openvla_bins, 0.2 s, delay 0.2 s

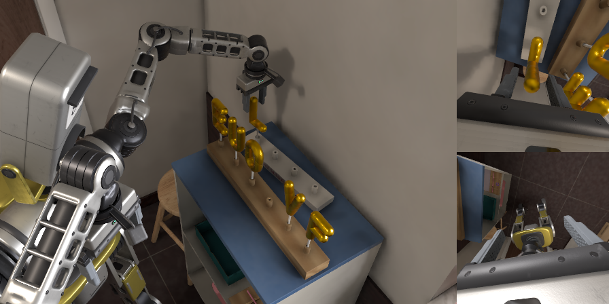R -194 169 793, 0 69 73, -48 64 -60, 110. L 81 -153 1464, 0 68 73, -79 45 -41, 52. Base. Camera 1144, 0 -69 -73

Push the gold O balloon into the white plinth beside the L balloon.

128 128 128 128 128 128 255 127 132 100 128 129 129 122 128 128 128
